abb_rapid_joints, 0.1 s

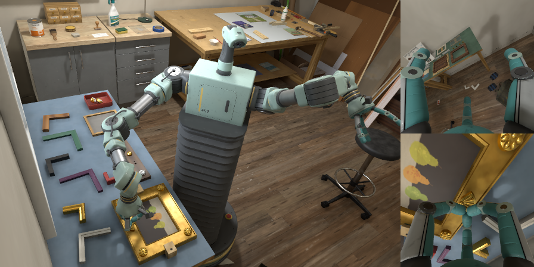R joints 73 25 -75 68 -143 111 -130, 608 -187 45, 0 0 -100, 72 -70 0, 3, tips 0 -12 129, 7 4 128, -7 4 128. L joints 130 18 59 136 64 127 108, 199 620 441, 61 64 -47, 72 -70 -3, 142, tips 0 82 147, 71 -41 147, -71 -41 147. Torso joints 436. Base. Camera 1240 133 1053, -78 -13 -62, -25 96 12
T_ROB_R: MoveAbsJ [73.2,25.1,-75.2,68.4,-143.1,110.5,-130.4], vmax, fine, tool0;
T_ROB_R: g_MoveTo 2.8;
T_ROB_R: Set_thumb [0.0,-11.8,129.2];
T_ROB_R: Set_index [7.3,3.6,127.9];
T_ROB_R: Set_middle [-7.4,4.0,128.1];
T_ROB_L: MoveAbsJ [129.5,18.2,58.7,136.2,63.6,127.4,107.7], vmax, fine, tool0;
T_ROB_L: g_MoveTo 142.1;
T_ROB_L: Set_thumb [0.0,82.0,146.6];
T_ROB_L: Set_index [71.1,-41.0,146.5];
T_ROB_L: Set_middle [-71.1,-41.0,146.5];
Set_torso [435.9];
Set_base [0.0,0.0,0.0];

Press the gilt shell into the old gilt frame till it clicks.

T_ROB_R: MoveAbsJ [72.9,25.0,-75.1,68.2,-143.1,110.1,-130.3], vmax, fine, tool0;
T_ROB_R: g_MoveTo 13.9;
T_ROB_R: Set_thumb [0.0,-14.7,131.7];
T_ROB_R: Set_index [13.5,7.7,132.5];
T_ROB_R: Set_middle [-13.5,7.4,132.5];
